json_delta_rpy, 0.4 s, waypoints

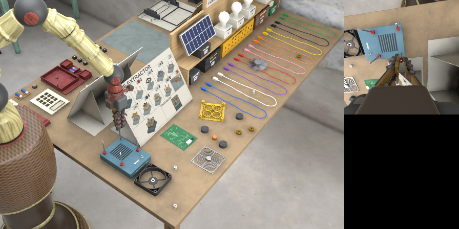R 473 -171 941, -3 -1 -100, -21 98 0, 12. Base. Camera -102 -1406 2323, 41 58 -70, 82 -58 0

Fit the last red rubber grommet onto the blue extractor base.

{"arm": {"position": {"x": -0.1, "y": 0.5, "z": -22.0}, "grip": 0.00}}
